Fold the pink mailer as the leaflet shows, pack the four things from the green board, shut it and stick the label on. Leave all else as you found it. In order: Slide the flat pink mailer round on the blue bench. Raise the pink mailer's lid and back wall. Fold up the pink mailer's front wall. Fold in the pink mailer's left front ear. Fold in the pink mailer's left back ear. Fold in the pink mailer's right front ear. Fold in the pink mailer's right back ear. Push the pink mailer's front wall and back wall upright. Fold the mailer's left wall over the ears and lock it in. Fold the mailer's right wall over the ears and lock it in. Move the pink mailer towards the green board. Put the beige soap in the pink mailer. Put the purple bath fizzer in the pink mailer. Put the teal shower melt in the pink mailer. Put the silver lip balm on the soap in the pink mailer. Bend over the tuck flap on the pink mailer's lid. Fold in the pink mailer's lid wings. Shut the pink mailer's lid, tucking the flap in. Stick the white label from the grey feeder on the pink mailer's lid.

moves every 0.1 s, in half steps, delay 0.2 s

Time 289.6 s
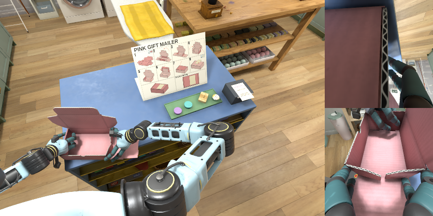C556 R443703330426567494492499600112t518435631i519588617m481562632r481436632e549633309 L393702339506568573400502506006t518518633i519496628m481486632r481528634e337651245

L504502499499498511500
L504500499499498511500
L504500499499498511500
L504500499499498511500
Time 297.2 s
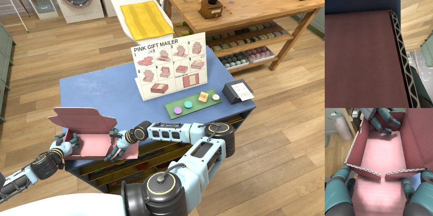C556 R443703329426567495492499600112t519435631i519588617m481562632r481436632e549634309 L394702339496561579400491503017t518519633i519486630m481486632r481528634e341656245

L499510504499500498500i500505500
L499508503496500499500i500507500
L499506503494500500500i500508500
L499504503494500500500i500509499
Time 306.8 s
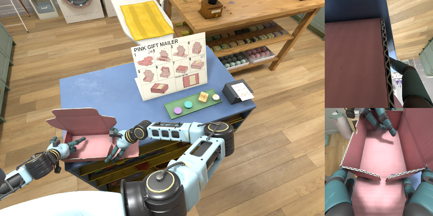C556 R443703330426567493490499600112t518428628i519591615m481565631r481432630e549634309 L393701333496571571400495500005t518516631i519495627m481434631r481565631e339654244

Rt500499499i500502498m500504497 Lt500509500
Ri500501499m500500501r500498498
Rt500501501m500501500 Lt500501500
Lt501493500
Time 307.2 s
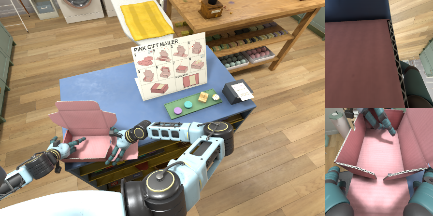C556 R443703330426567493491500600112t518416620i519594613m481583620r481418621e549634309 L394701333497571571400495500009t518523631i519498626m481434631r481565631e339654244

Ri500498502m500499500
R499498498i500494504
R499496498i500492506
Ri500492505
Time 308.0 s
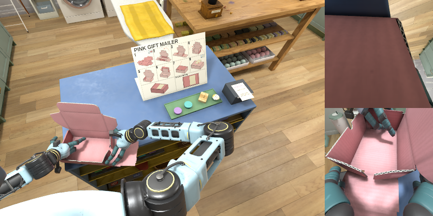C556 R443703330426567493491500600112t518416620i519585619m481583620r481417620e550633309 L393701333497571571400495500006t519520632i519499626m481434631r481565631e339654244

R553460502i500502499
R553460502i500499500
R547464501i500498501
R532474500
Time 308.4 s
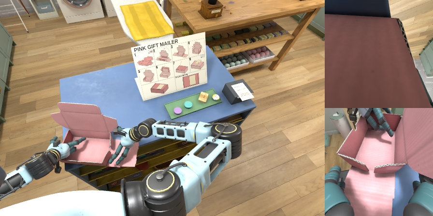C556 R450697330426567494491500600112t518416620i519585619m481583621r481417620e556628304 L394701333497571571400495500006t519520632i519498626m481434631r481565631e339654244

hold
hold
hold
hold
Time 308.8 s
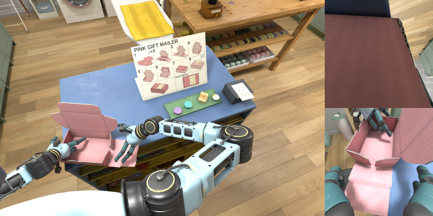C556 R455693330426567493491500600112t518416620i519583620m481583621r481417620e558626302 L394701333497571571400495500006t519520632i519498626m481434631r481565631e339654244

hold
hold
R501500497
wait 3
R518500490t500508505i500490507m500490507r500510507
R534502482t500511506i500487508m500487508r500513508
R545502470t500510506
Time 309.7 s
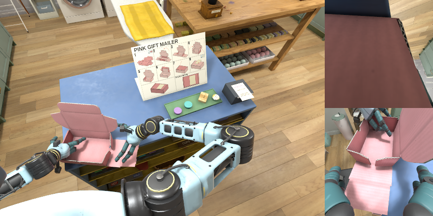C556 R456694330426567493491500600112t518416621i519583620m481583621r481417620e558626301 L394701333497571571400495500006t519520632i519498626m481434631r481565631e339654244

R542500461t500513507i500487506m500487506r500513506
R529496448t500510505i500489504m500489504r500511504
R511492437t500510504i500491503m500491503r500509503
R496486436502496499500t500511501i500487501m500487501r500513501
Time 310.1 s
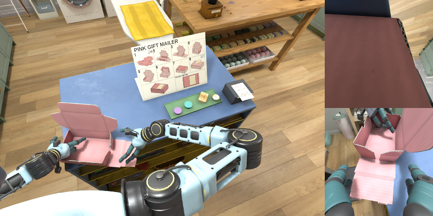C556 R462694325426567494491500600112t518433630i519567630m481566630r481433630e563622296 L394701333497571571400495500006t519520632i519498626m481434631r481565631e339654244

R483482442503494497500t500513501i500486501m500487501r500514501
R469472464506486494500t500511500i500487500m500488500r500513500
R457466485510480491500t500511500i500488500m500489500r500512500
R446458501513476487500t500511500i500488500m500489500r500512500
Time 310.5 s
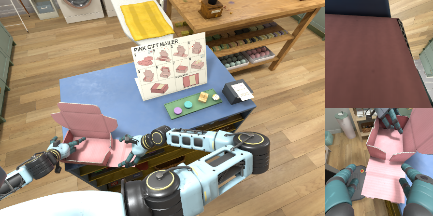C556 R462692317427567493490499599093t518445631i519554631m481554631r481446631e564620293 L394701333497571571400495500006t519520632i519498626m481434631r481565631e339654244

R441456513515474487500t500511500i500488500m500488500r500512500e461516559
R440454516514472485500t500511500i500488500m500489500r500512500
R440454517514472485500t500511500i500488500m500489500r500512500
R442458515516470484500t500511500i500488500m500488500r500512500
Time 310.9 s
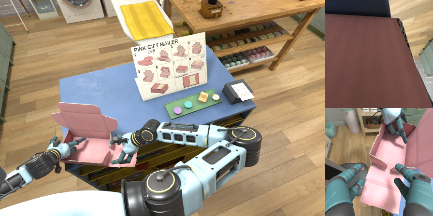C556 R454686317432572488477494597067t518458631i519541631m481542631r481459631e561623299 L394701333496571571400495500006t519520632i519498626m481434631r481565631e339654244

R442462515518470484500t500512500i500488500m500488500r500512500
R440466516520466483500t500512500i500488500m500488500r500512500
R438470516519464481500t500506500i500495500m500494500r500505500
R437476514521460480500t500509497i500487496m500486496r500513496
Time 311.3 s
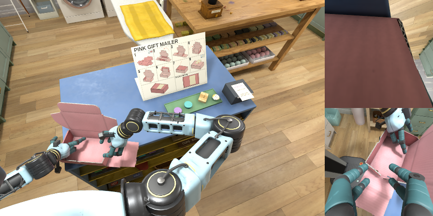C556 R444680320442580484459488590036t518474632i519526631m481527631r481474631e550625312 L394701333496571571400495500006t519520632i519498626m481434631r481565631e339654244

R437482514522458478500t500505500i500496500m500495500r500504500
R439484512522456478500t500509497i500487496m500487496r500513496
R440486511522458478500t500517493i500475489m500475489r500525489
R442488510522460478500t500504499i500493498m500493498r500507498
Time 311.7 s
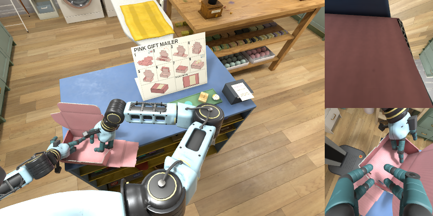C556 R435677323455588482439484577019t518482630i519517630m481518630r481483630e535625322 L393701333496571571400495500006t519520632i519498626m481434631r481565631e339654244

R445488512523460480500t500494503i500509504m500508504r500491504e401474539
R446490514521462480500i500515506m500513505r500487505
R447492513520464483500
R447494513518466484500
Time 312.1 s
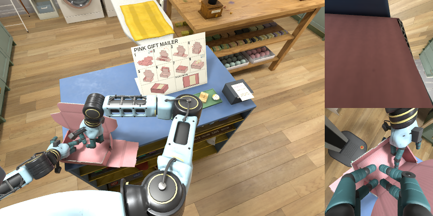C556 R426675325469594484422484560015t518483630i519514630m481515630r481486630e519622329 L393701333496571571400495500006t519520632i519498626m481434631r481565631e339654244

R448496515518468484500
R449496517518470484500
R449498517517470486500
R449498519517472486500
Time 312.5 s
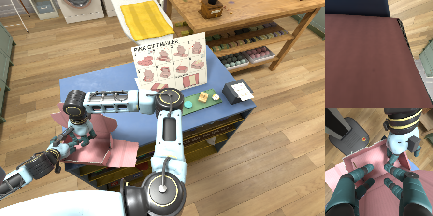C556 R419675327479597487412487546021t518481631i519519631m481519631r481482631e509620331 L393701333496571571400495500006t519520632i519498626m481434631r481565631e339654244

R451500518515474487500
R451500518513476487500
R454500519513476489500
R454500519513476489500
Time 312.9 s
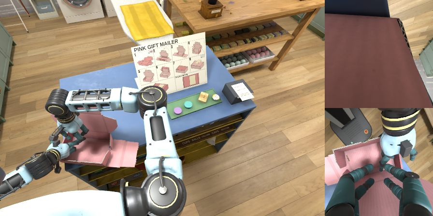C556 R410675331489599493405492529022t518481631i519519631m481519631r481482631e493617331 L393701333497571571400495500006t519520632i519498626m481434631r481565631e339654244

R456502519513478489500
R459502516512480492500
R466504513510484492500
R471506509509486495500
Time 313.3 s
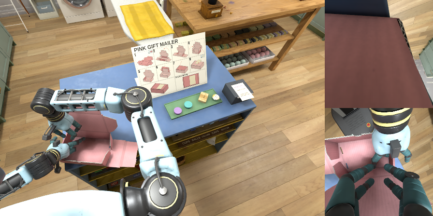C556 R404675334496600498402496519022t518481631i519519631m481519631r481482631e484616329 L393701333497571571400495500006t519520632i519498626m481434631r481565631e339654244

R475510508507488496500
R478514505505490496500
R480518504505494496500
R484520501504496499500
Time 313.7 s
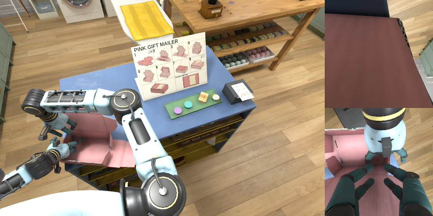C556 R399677336499600502401499510022t518481631i519519631m481519631r481482631e475616325 L393701333497571571400495500006t519520632i519498626m481434631r481565631e339654244

R487522498
R489524497
R491524497
R493524498
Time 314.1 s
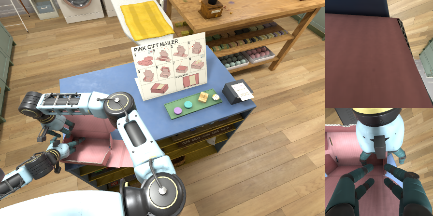C556 R396680336500600504400500508022t518481631i519519631m481519631r481482631e472617324 L393701333497571571400495500006t519520632i519498626m481434631r481565631e339654244

R493520498
R495514497
hold
hold
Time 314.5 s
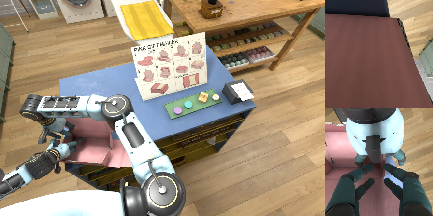C556 R394684336500600504400500508022t518481631i519519631m481519631r481482631e470619322 L393701333497571571400495500006t519520632i519498626m481434631r481565631e339654244

hold
R504500499
hold
Rt500505500i500496500m500496500r500504500
R502500499
R502502499t500505500i500495500m500496500
R502504499t500505500i500495500m500496500r500504500
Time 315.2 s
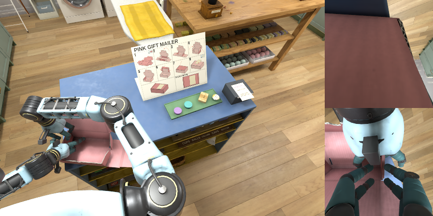C556 R394684336500600504400500508018t518483631i519518631m481518631r481483631e469619322 L393701333497571571400495500006t519520632i519498626m481434631r481565631e339654244

R503506497t500505500i500496500m500496500r500504500
R503506497t500505500i500495500m500496500
R503506497t500505500i500495500m500496500r500504500
R502506499t500505500m500496500r500504500
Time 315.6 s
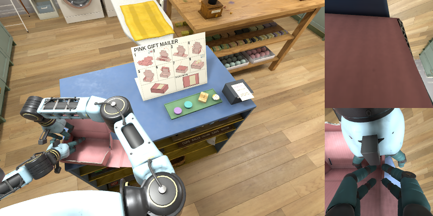C556 R394685336500600504400500508008t518489631i519513631m481514631r481487631e469620322 L393701333497571571400495500006t519520632i519498626m481434631r481565631e339654244

R502506499t500505500i500495500m500496500r500504500
R502508499t500503500i500495500m500496500r500504500
R504508499m500496500r500504500
R504508499t500502499i500498499m500498500r500502500
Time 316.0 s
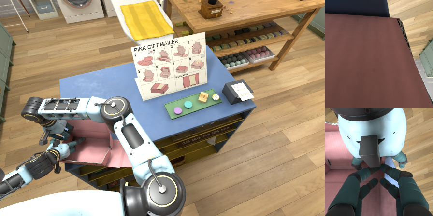C556 R394686336500600504400500508000t518494631i519508631m481509631r481491631e469620322 L393701333497571571400495500006t519520632i519498626m481434631r481565631e339654244

R504508499t500505498i500494497m500496498r500504498
R504510499i500493497m500495498r500504498
R503510497m500496498
R503510497
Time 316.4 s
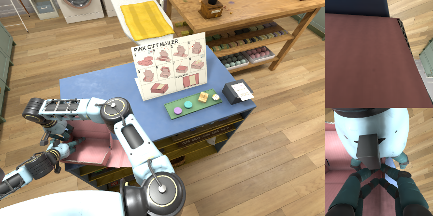C556 R394688336500600504400500508000t518495632i519507631m481507631r481493631e469621322 L393701333497571571400495500006t519520632i519498626m481434631r481565631e339654244

R503510497
R504512499t500504498i500494498e493500498
R504514499i500495498
R502516499t500504498i500496498
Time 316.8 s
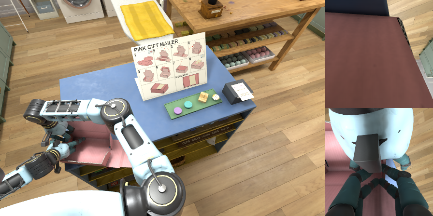C556 R394689336500600504400500508000t518495632i519507631m481507631r481494630e469622321 L393702333497571571400495500006t519520632i519498626m481434631r481565631e339654244

R502516499t500504498
hold
Rt500503498i500496498
hold
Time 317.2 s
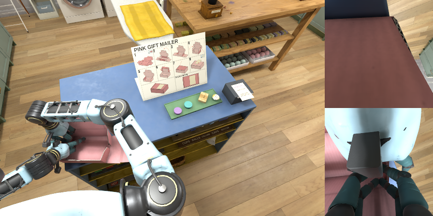C556 R394692336500600504400500508000t518494631i519506631m481507631r481494630e469622321 L393702333497571571400495500006t520521632i519498626m481434631r481565631e339654244

Ri500497498
hold
Rt500503498
hold
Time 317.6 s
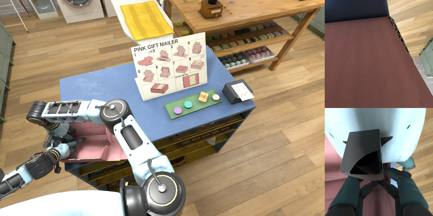C556 R394692336500600504400499508000t518494631i519506630m481507631r481494630e469622321 L393702333497571571400495500006t520521632i519499626m481434631r481565631e339654244

Rt500502499i500498499
hold
R504496499
R504492499
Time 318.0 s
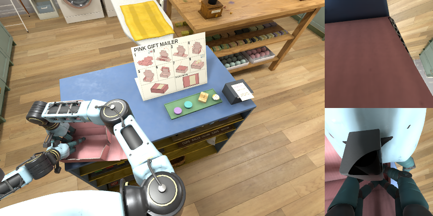C556 R394692336500600504400499508000t518494631i519506630m481507631r481494630e469622321 L393702333497571571400495500006t520521632i519499626m481434631r481565631e339654244

R502490499
R502488499
R501486497
R501486497
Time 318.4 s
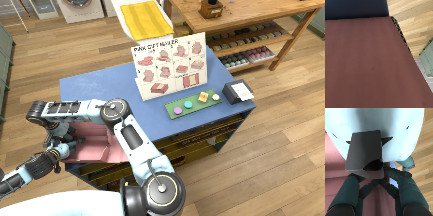C556 R394691336500600504400499508000t518493631i519506630m481507631r481494630e469622321 L393701333497571571400495500006t520521632i519499625m481434631r481565631e339654244

R503486497t500502499
R504486499
R504486499
R502486499
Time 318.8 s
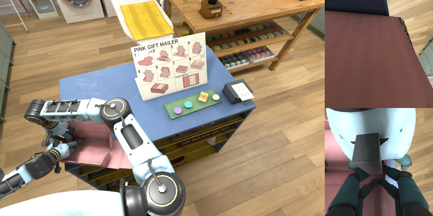C556 R394689336500600504400499508000t518494631i519507630m481507631r481494630e469621322 L393701333497571571400495500006t519520632i519499625m481434631r481565631e339654244

R502488499
R499488498
R496490499501500504500
R491494499500500506500
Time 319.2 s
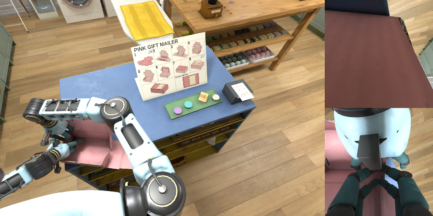C556 R394687336500600504400500508000t518494631i519507630m481507631r481494630e469620322 L393701333497571571400495500006t519520632i519499625m481434631r481565631e339654244

R487496500501500508500
R487498500501500508500
R485496501501500508500
R487498500501500508500
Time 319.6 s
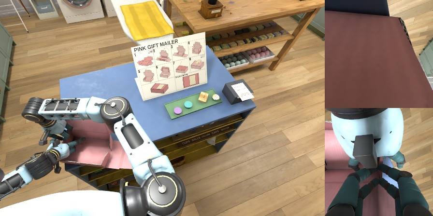C556 R393687336497600504400497508000t518494631i519507630m481507631r481494630e469620322 L393701333497571571400495500006t519520632i519499625m481434631r481565631e339654244

R489498499
hold
R499498498
hold
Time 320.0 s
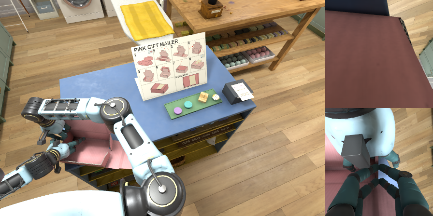C556 R390686337493600504401493508000t518494631i519507630m481507631r481494630e469621321 L393701333497571571400495500006t519520632i519499625m481434631r481565631e339654244

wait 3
R504498499
R506498498
Rt500502499
hold
hold
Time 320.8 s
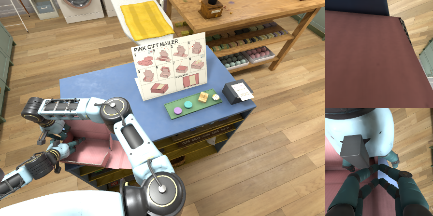C556 R390686336493600504401493508000t518494631i519507630m481507631r481494630e469621321 L393701333497571571400495500006t519520632i519499625m481434631r481565631e339654244

hold
R502504499
R502508499
R502512499
R502512499r500503498
R504512499
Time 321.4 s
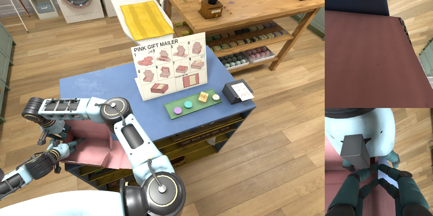C556 R390687337493600504401493508000t518494630i519507630m481507631r481494630e469621322 L393701333497571571400495500006t519520632i519499625m481434631r481565631e339654244

R504510499
R504508499r500503499
R502508499
R502510499t500510494i500483490m500483490r500517491
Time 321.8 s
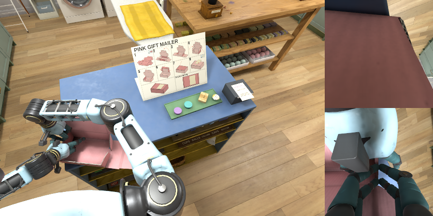C556 R390689337493600504401493508000t518494630i519507630m481506630r481493630e469622321 L393702333497571571400495500006t519520632i519499626m481434631r481565631e339654244

R502510499t500516492i500476485m500477486r500524486
R502512499t500512495i500481490m500483491r500518491
R503512497t500508498i500487495m500490495r500511495
Rt500504500i500492498m500495498r500505498
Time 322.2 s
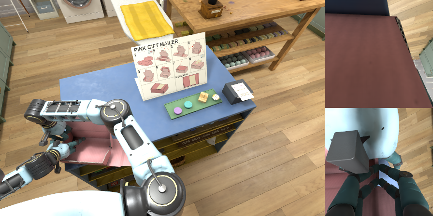C556 R390690337493600504401493509000t519496629i519507630m481505630r481494630e469622321 L393702333497571571400495500006t519520632i519498626m481434631r481565631e339654244

Ri500491497
hold
Rt500504499
Rr500506498
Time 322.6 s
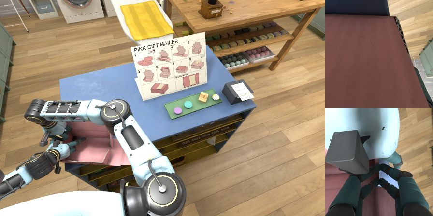C556 R390690337493600504401493509000t519498629i519509632m481506630r481494629e469622321 L393702333497570571400495500006t519520632i519498626m481434631r481565631e339654244

Ri500488495
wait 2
R504512499500496500500
R506514498498492501500
R506514498496490499500
R508516498496490499500
